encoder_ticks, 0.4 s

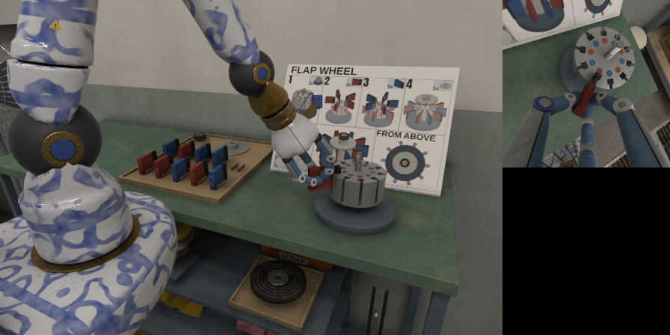R joints 29 12 -12 139 -6 -3 107, 383 -281 104, 38 -37 -85, -77 -64 -7, 7, tips 0 -16 147, 8 5 145, -6 5 145. Torso joints 501. Base. Camera -208 -443 411, 80 42 -43, 45 -89 -5
2377,2190,1916,3626,1983,2018,3271,7,0,-16,147,8,5,145,-6,5,145,501,0,0,2048

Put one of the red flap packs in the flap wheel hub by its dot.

2383,2222,1922,3634,1987,1977,3270,9,0,-18,147,9,5,145,-7,6,145,501,0,0,2048
